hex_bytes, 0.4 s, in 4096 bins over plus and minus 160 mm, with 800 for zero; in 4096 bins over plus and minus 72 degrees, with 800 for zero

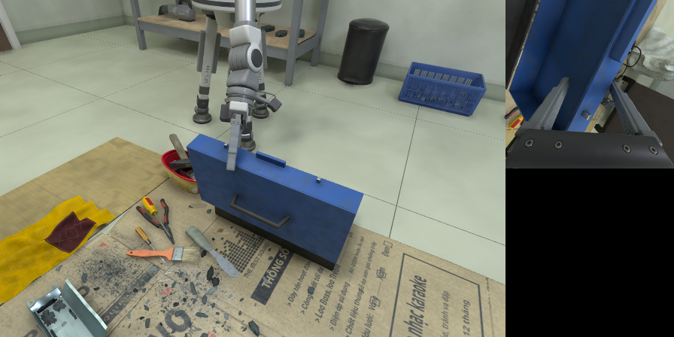R -31 388 507, -9 79 -61, -2 -62 -79, 69. Camera 696, 3 61 79, 100 -4 0

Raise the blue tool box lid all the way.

76F8678D57FF7F67FA233
